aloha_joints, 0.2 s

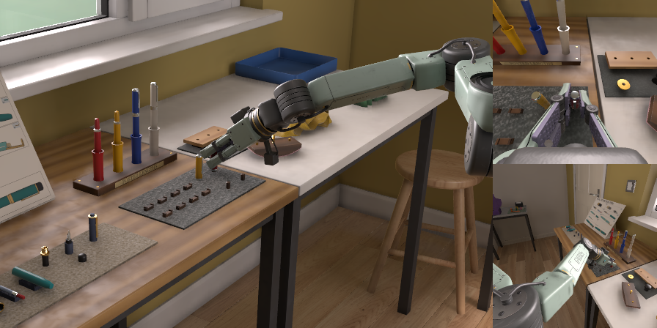R joints 70 97 -99 118 -135 53 -109, 836 -99 38, 76 -4 -65, -5 -100 0, 13. Torso joints 571. Base. Camera -15 1311 680, 45 -81 -37, -87 -49 4
[1.219, 1.696, -1.725, 2.054, -2.357, 0.921, -1.900, 0.11, 0.571, 0.000, 0.000, 0.000]

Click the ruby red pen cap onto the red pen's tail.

[1.223, 1.736, -1.691, 2.056, -2.298, 0.925, -1.916, 0.00, 0.571, 0.000, 0.000, 0.000]
